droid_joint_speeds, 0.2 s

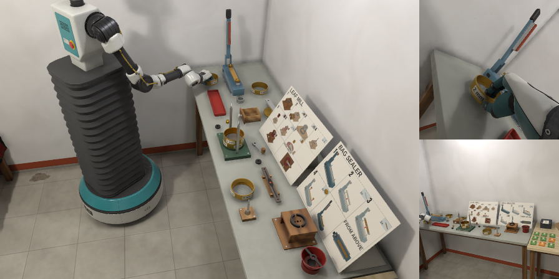R joints 15 11 72 44 -26 -38, 600 -266 35, 48 10 -87, 85 18 49, 1, tips 15 38 124, 24 53 125, 7 54 125, -10 40 63, -21 40 57. Torso joints 429. Base. Camera -819 -1628 1215, 56 52 -65, 68 -73 0

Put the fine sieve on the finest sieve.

[-0.19, 0.04, 0.60, -0.50, -0.30, 0.61, 1.00, -0.001, 0.005, -0.004, 0.000, 0.000, 0.000, -0.001, -0.005, -0.004, 0.000, 0.000, -0.008, 0.004, 0.005, -0.004, 0.000, 0.000, 0.000, 0.00]
